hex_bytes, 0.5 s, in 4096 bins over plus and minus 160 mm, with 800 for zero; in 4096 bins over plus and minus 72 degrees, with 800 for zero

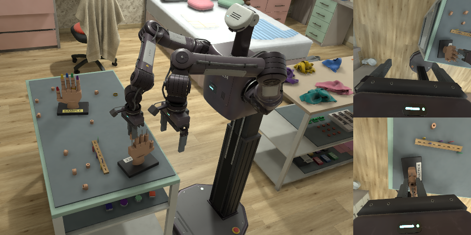R -104 923 1116, 0 100 1, -62 0 78, 20. L 56 712 859, 0 100 0, -51 0 86, 110. Base. Camera 1978, 6 59 81, 99 -10 0

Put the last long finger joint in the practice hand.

7FF806A55800800800FFF800800800800800800000800800800
